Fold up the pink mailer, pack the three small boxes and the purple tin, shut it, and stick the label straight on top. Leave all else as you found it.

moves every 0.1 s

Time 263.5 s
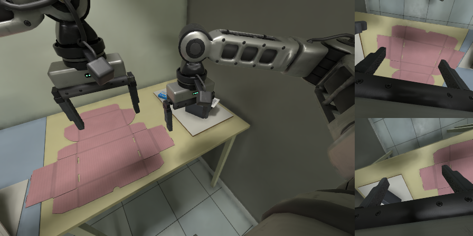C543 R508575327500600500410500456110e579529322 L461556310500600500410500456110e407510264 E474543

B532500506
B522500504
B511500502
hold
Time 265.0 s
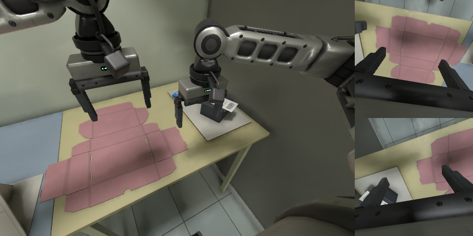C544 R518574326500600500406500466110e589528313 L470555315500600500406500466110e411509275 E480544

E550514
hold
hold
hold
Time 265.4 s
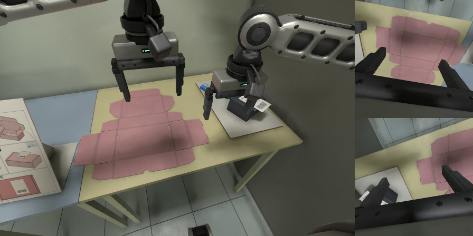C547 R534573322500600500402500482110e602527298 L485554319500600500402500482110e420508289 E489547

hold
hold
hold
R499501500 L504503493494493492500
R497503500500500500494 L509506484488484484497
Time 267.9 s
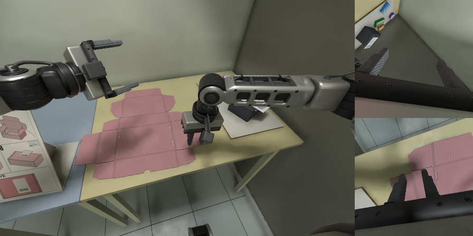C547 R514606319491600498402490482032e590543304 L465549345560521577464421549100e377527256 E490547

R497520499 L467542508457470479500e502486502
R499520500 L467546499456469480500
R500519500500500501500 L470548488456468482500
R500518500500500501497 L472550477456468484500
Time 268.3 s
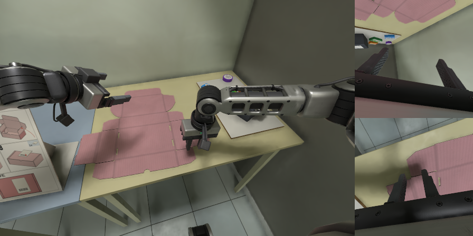C547 R514614319490599498402489482032e589547304 L451568343534558574422474556100e378521257 E490547

R500516500e498504500 L475548465456467486500e502492502
R499514500 L477545454456466489500e502493502
R500512500 L480538444455466493500e501495502
R500510500 L482533437455467496500e502496503
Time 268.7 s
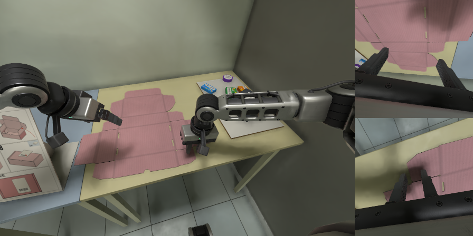C547 R514621319490599498402489482029e588549303 L441586322516592536402512513100e379519257 E490547

R500508500 L486532440461472499500e502501504
R500506500 L490537450469479501500e502508506
R500504500 L494552470481488501500e504516511
R500503500 L498562489493495500500
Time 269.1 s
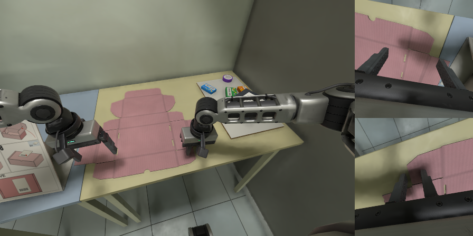C547 R514623319489599498402489482029e587551303 L437606305510599502402510482100e380522260 E490547

R500503500 L500558498
R500503500 L500545500
R500502500 L500528500
L500514501
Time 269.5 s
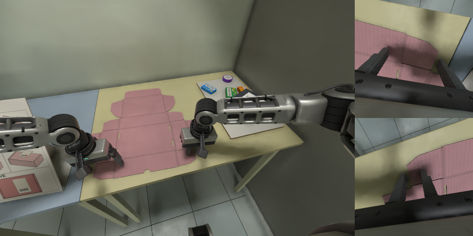C547 R514624319490599498402490482029e587551303 L437622305510599502402510482100e382532264 E490547

L501505501
hold
hold
R497502499 L504501501
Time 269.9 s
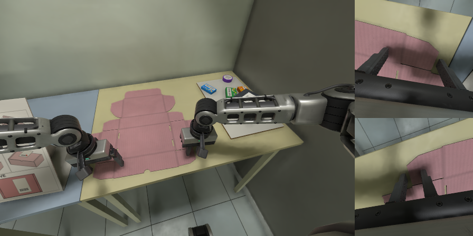C547 R514624319490599498402490482029e587551303 L437623305509600502402509482100e383532265 E490547

R495501499 L508500502
R500500498 L515499502
R510500498 L519499500e508498511
R522501499 L526499499
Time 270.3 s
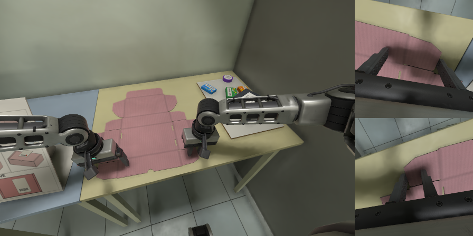C547 R516623319490599498402490482029e589550303 L443623305509600502402509482100e385532268 E490547

R527501499 L531499500
R525501499 L528499500
R519501499 L522499500
R513500499 L511499500
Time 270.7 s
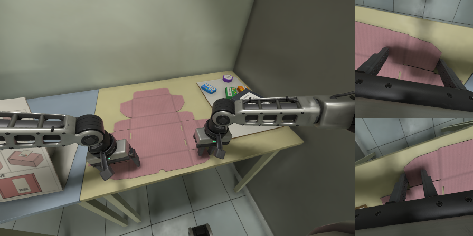C547 R526623318490599498402490482029e597549298 L452623304509600502402509482100e391533274 E490547

R510499501 L500498500
R513494507 L487493502
R518489515 L476489507
R528491531 L463491519
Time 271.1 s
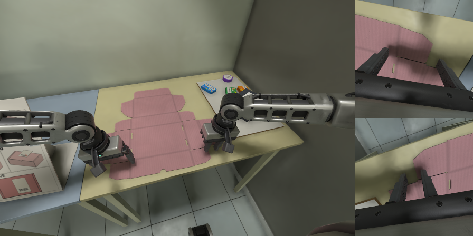C547 R532620323489599498402489482029e601546295 L445619307510599502402511482100e387532271 E490547

R534497544 L453497528
R529503541 L458503527
R519508529 L471508520e500501500
R510510514 L486510510e503502504
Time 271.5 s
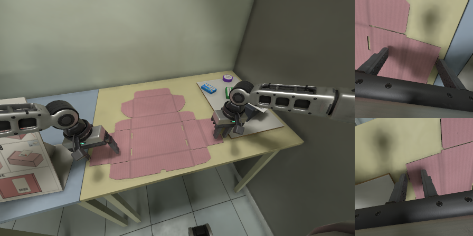C547 R543622338489599498402489482029e602545295 L430621317511599502402511482100e384531267 E490547

R503508505e497500503 L495508503
R500504500 L499504500
L500502500
hold
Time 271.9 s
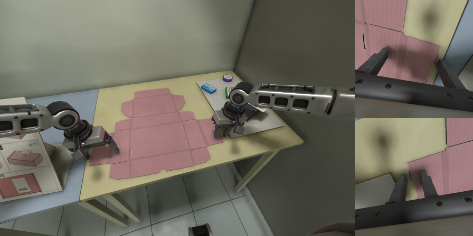C547 R544623338490599498402489482029e601545295 L429622317510599502402510482100e385532267 E490547

hold
R494501502500499500500 L504501501
R490501503 L508500501500499500500
R491500503500499500500 L508499501
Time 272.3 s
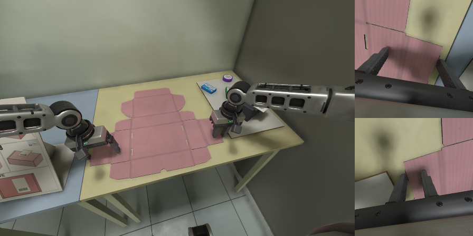C547 R542623339491600498402490482029e600545296 L431622317509600502402509481100e385532268 E490547

R494499501 L505498501
R495493500 L504492501
R494485499 L505485501500500498500
R491476498 L508476502
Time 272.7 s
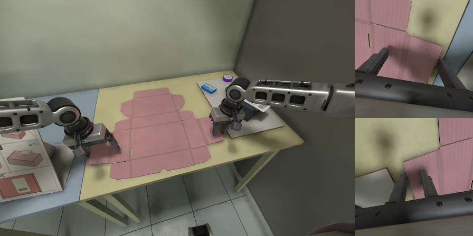C547 R541619339491600498402491481030e600544297 L431618317509600502402509480101e385530268 E490547

R487470497 L513470503
R479466495 L521465504
R475467496 L525467506500500499489
R482479509 L513479514
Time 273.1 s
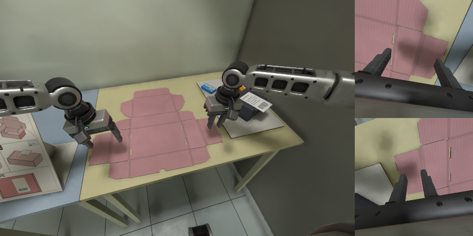C547 R534605339490600498402490481029e598540299 L439605320510600502402510480089e386525269 E490547

R493492527 L496492524500500499477e507497508
R496498545 L485502537e513503515
R494502554 L482508548500500500477e519509520
R483516549e455506521 L488521550e527519526
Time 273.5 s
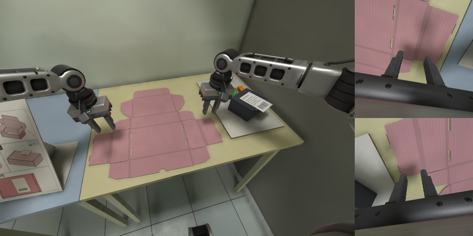C547 R531605358490599497402489481029e588540306 L433606337510599501403510480043e392526276 E490547

R471530538 L496532547501500500487e534526528
R467536527 L501536538
R471537518 L502534529
R482528510 L502524516
